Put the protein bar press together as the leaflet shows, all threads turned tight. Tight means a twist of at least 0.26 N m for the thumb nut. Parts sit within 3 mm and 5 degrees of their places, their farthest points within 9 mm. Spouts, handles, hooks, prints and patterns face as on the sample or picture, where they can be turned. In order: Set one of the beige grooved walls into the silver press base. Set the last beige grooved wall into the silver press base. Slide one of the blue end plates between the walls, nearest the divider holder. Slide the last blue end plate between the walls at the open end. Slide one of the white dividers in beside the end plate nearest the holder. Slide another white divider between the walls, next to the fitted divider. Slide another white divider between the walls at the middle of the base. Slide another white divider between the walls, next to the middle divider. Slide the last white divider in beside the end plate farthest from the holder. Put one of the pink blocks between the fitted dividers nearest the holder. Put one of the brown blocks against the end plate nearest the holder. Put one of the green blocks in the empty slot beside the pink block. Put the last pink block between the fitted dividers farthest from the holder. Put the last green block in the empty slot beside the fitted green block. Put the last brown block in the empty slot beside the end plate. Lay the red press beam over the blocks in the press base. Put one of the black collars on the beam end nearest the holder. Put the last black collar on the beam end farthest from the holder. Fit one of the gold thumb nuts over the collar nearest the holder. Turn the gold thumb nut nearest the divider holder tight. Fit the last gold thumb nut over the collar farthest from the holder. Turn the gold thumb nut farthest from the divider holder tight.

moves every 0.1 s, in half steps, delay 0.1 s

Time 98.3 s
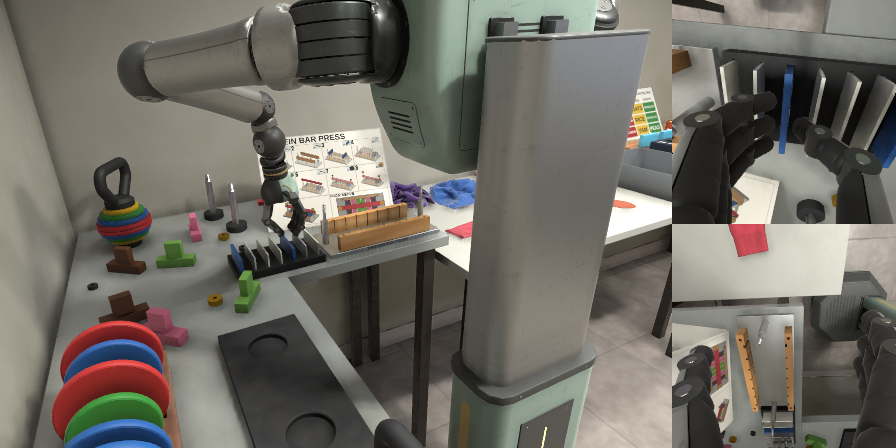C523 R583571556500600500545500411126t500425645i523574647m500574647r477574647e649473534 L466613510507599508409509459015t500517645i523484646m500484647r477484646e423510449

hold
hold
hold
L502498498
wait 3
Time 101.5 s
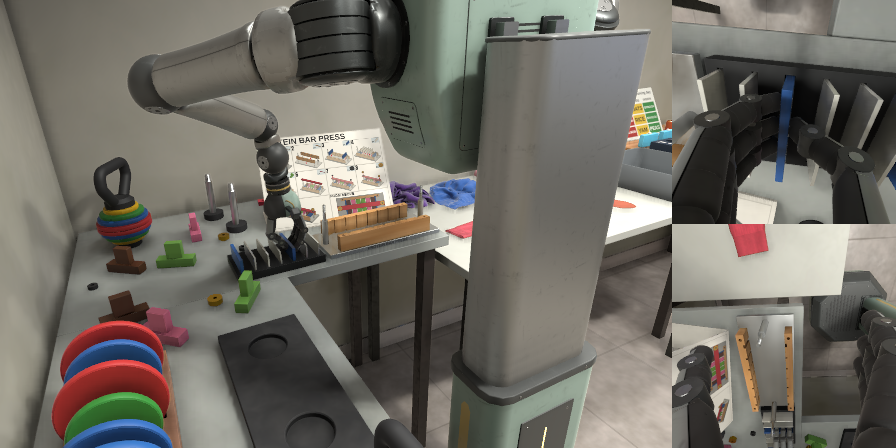C523 R583571556500600500545500411126t500425645i523574647m500574647r477574647e649473534 L467622510506600506409508459002t500511644i523491646m500491646r477491646e425515451

hold
L500484498
L502468498
L512442504
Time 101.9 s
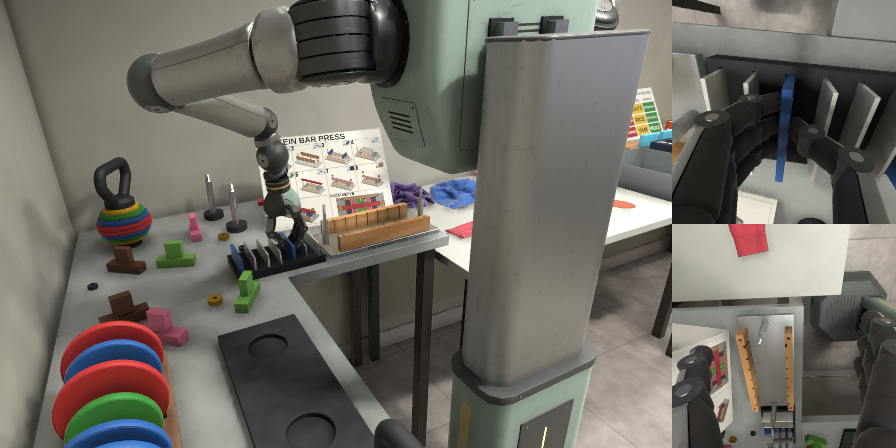C523 R583571556500600500545500411126t500425645i523574647m500574647r477574647e649473534 L467620510506600506409508459002t500511644i523491646m500491646r477491646e425515451

L523422507500502498500
L536408515
L550406519500500498500
L561412527e524456546
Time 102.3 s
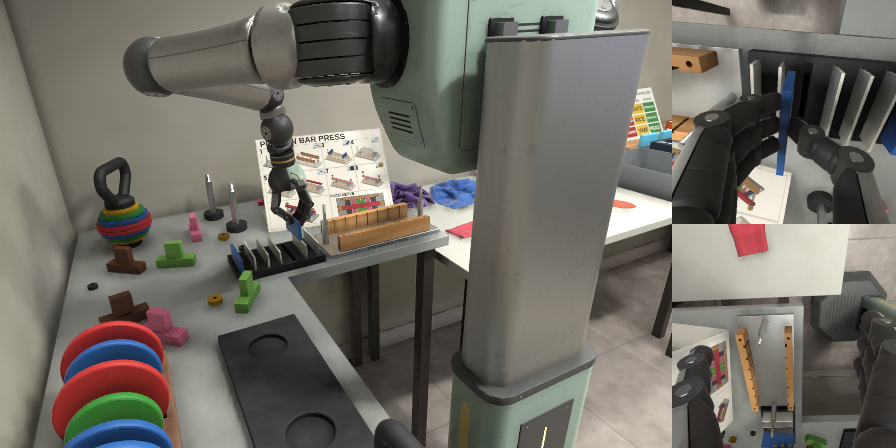C523 R583571556500600500545500411126t500425645i523574647m500574647r477574647e649473534 L472603513507599507409510459002t500510644i523491646m500491647r477491646e424508452

L570420530500500498500e534440555
L578438535e541444563
L585460541500500498500e555450569
L583506540500500498500e559484569
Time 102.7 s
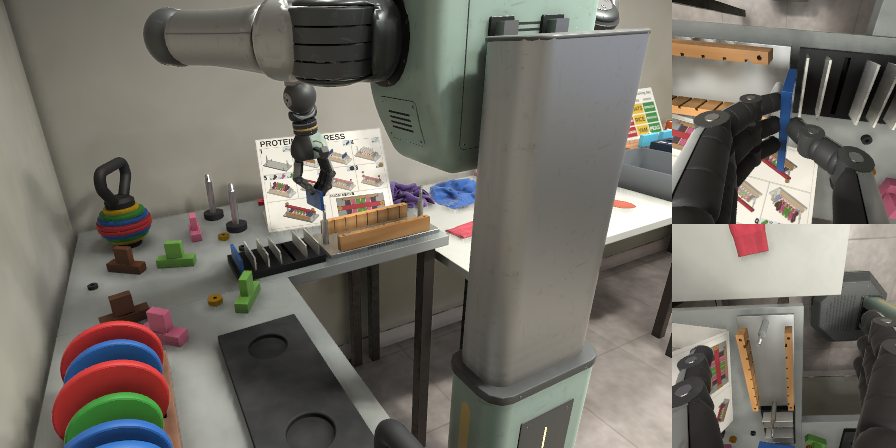C523 R583571556500600500545500411126t500425645i523574647m500574647r477574647e649473534 L488588521509599508409511459002t500510644i523491646m500491647r477491646e431497463

L572546537502500498500e554522560
L551574526i500517492m500518491e540558544
L526580514502500498500
L510562503
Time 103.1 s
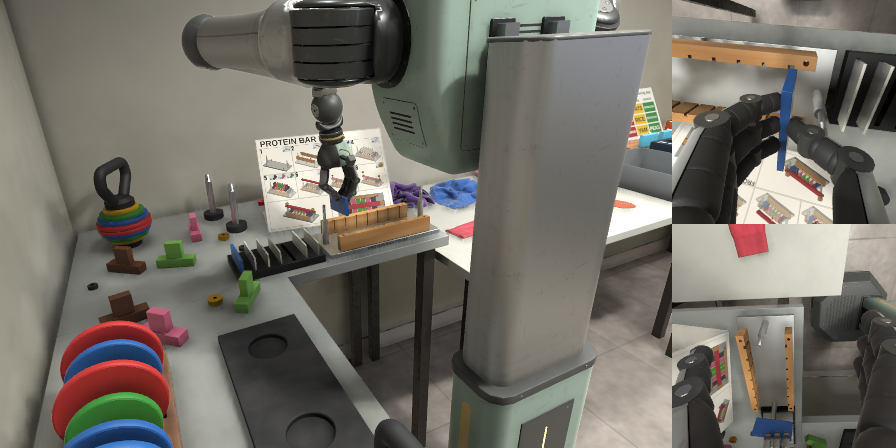C523 R584572556500600500545500411126t500425645i523574647m500574647r477574647e649473534 L502600528509599508409512459002t500510644i523491646m500491647r477491646e442500476

L500536498
L499518496
hold
hold
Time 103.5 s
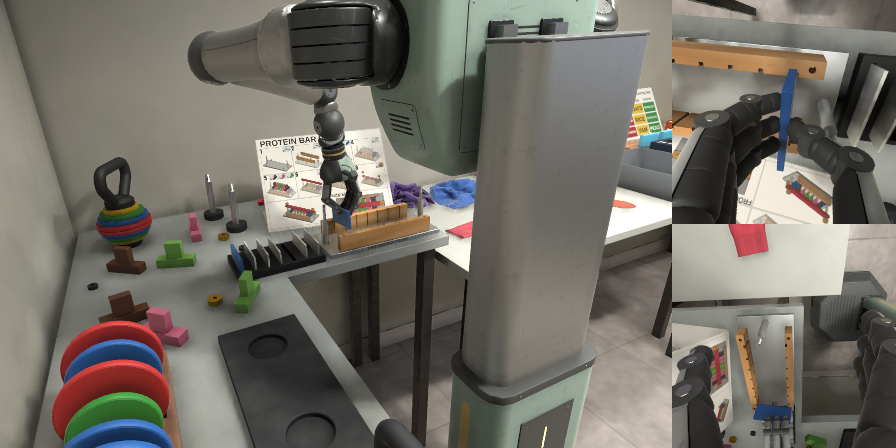C523 R583571556500600500545500411126t500425645i523574647m500574647r477574647e649473534 L503607529510599509410513459002t500510644i523491646m500491647r477491646e444507477

hold
hold
hold
hold
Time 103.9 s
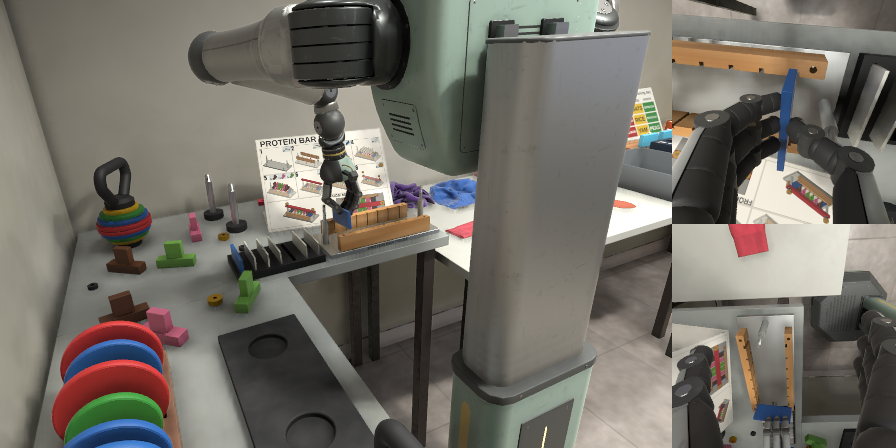C523 R583571556500600500545500411126t500425645i523574647m500574647r477574647e649473534 L503607529510599509409513459002t500510644i523491646m500491647r477491646e444507477

hold
L499498496
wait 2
L499498496502500500500
L499498496506498501500
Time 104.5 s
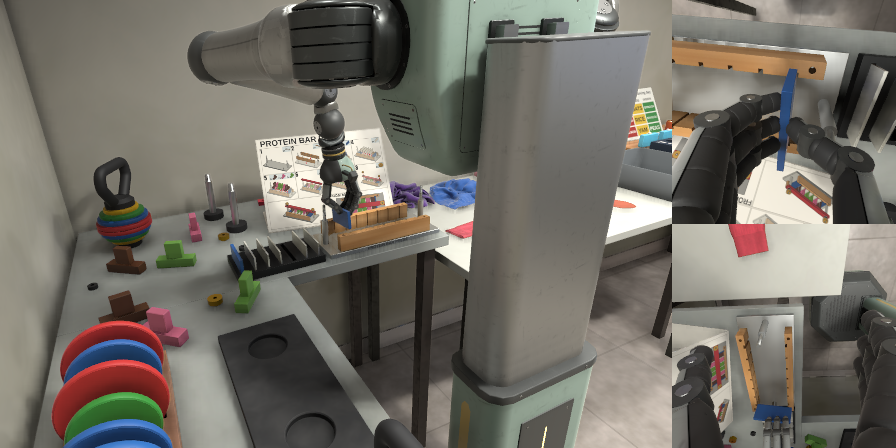C523 R583571556500600500545500411126t500425645i523574647m500574647r477574647e649473534 L502607529510599509409513459002t500510644i523491646m500491647r477491646e444507477

L496500497510498503500
L496502497511498506500
L498500498512498504500
L500500498508500503500
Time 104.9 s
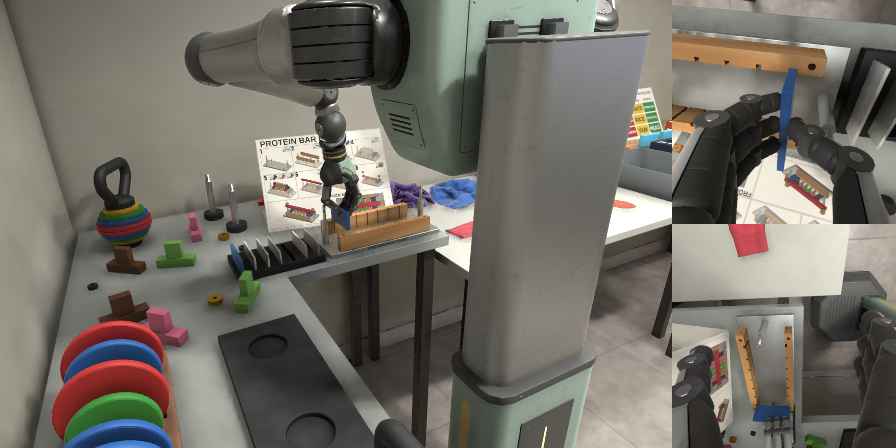C523 R583571556500600500545500411126t500425645i523574647m500574647r477574647e649473534 L502607529507599516410513459002t500510644i523491646m500491647r477491646e443507476

L498504498504500503500t500472483m500519490
L498510498
L498514498
L498512498
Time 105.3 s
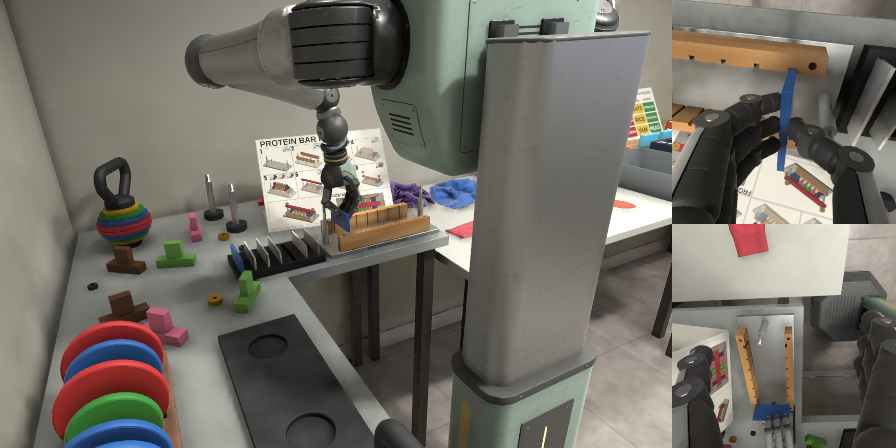C523 R583571556500600500545500411126t500425645i523574647m500574647r477574647e649473534 L502609529506598518410513459002t500510644i523491646m500491647r477491646e443508476

L499508496
L501502496
hold
hold
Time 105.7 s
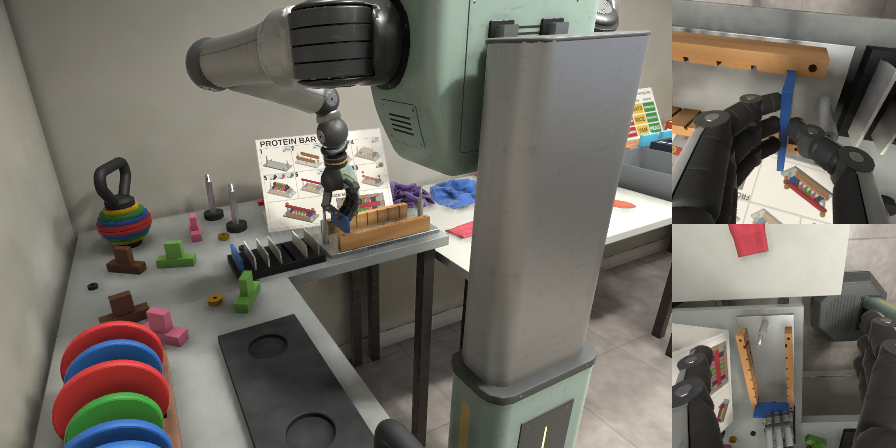C523 R583571556500600500545500411126t500425645i523574647m500574647r477574647e649473534 L502611529506598518410513459002t500510644i523491646m500491647r477491646e443509476

L501508496
L501518496502500500500
L501530496504500501500
L499536496504500501500
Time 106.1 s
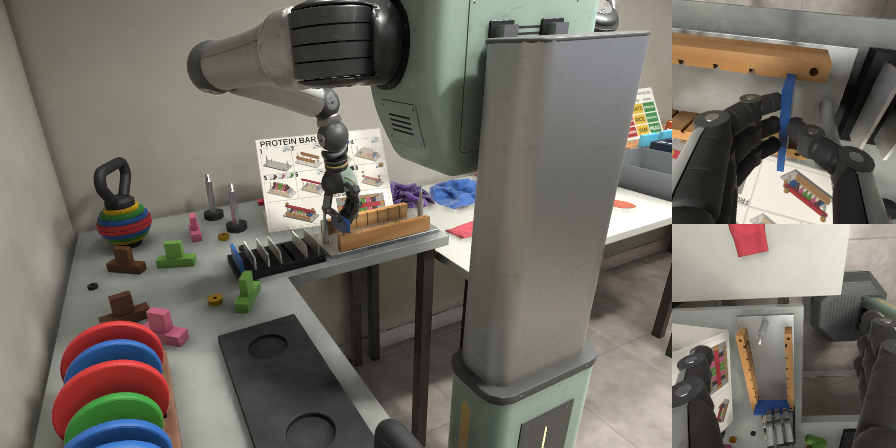C523 R583571556500600500545500411126t500425645i523574647m500574647r477574647e649473534 L502613529506598519410513459002t500510644i523491646m500491647r477491646e443511476

L499528496
L499516496
L501508496
Lt500478489i500513495m500515493r500512495
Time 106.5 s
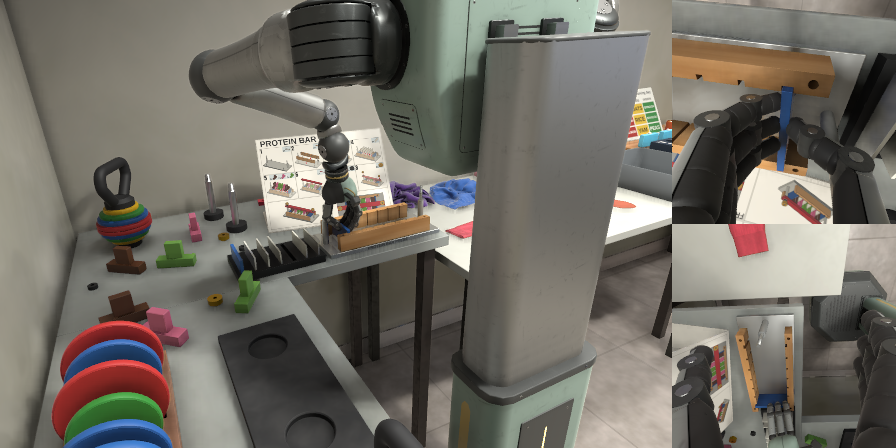C523 R583571556500600500545500411126t500425645i523574647m500574647r477574647e649473534 L502619528505598520409513460002t500510644i523491646m500491647r477491646e443515476

Lt500492497i500505498m500505498r500504498
Lt500501500i500499500m500499500r500499500
hold
Lt500501500
Li500499500m500499500r500499500
Lt500502500i500497500m500497500r500497500
Lt500503499i500497499r500496499
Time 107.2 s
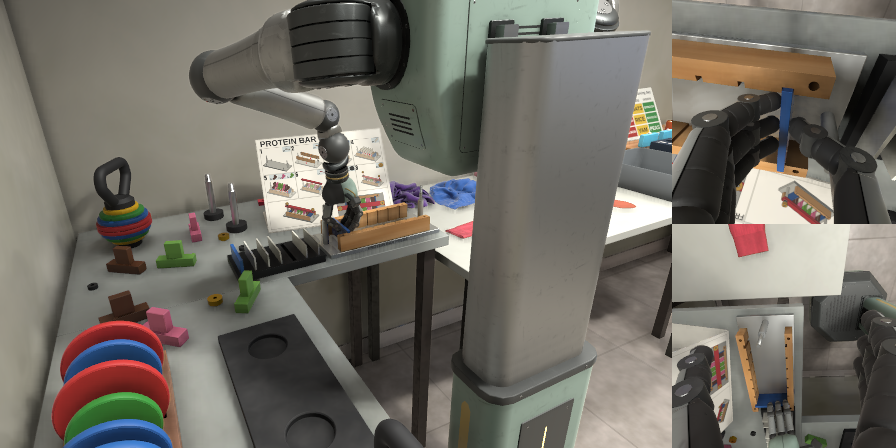C523 R583571556500600500545500411126t500425645i523574647m500574647r477574647e649473534 L502619528505598520410513460006t500513644i523489647m500489647r477489646e444515476

Lt500503499
Lt500501500i500498500m500498500r500499500
hold
Lt500501501r500499501
hold
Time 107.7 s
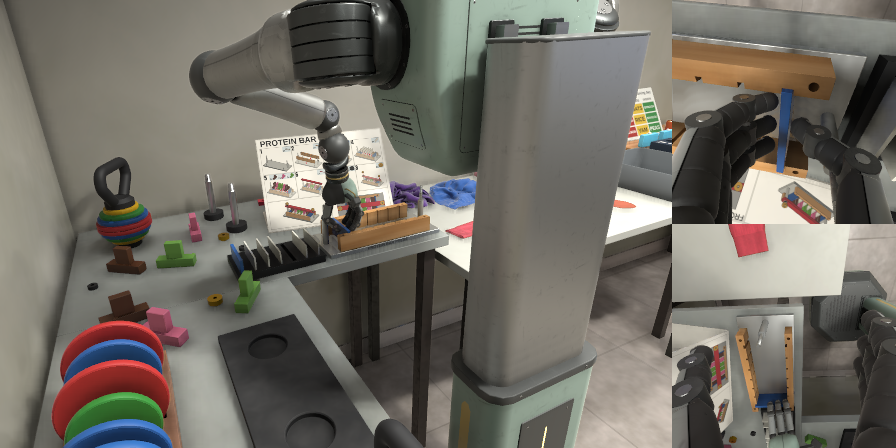C523 R583571556500600500545500411126t500425645i523574647m500574647r477574647e649473534 L502619528505598520410513460013t500516644i523486646m500485647r477485646e444515476

L498498498
Lt500501500i500499500
L498496498
L498484498
L497470493e496478499
L488456472500502500500e478468485
L472446445498506500500e460462466
